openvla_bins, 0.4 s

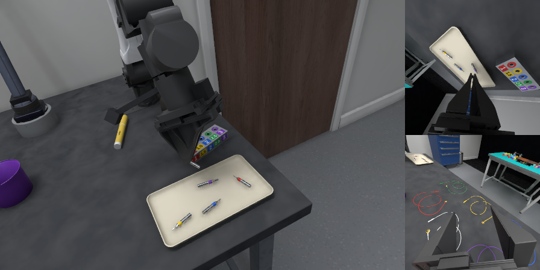R -608 189 302, 89 43 -16, -31 32 -90, 75. L -29 38 458, 41 87 28, 34 -43 83, 5. Camera 372, -13 -78 -62

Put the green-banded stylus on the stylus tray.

128 128 128 128 128 128 255 122 147 115 138 186 116 11
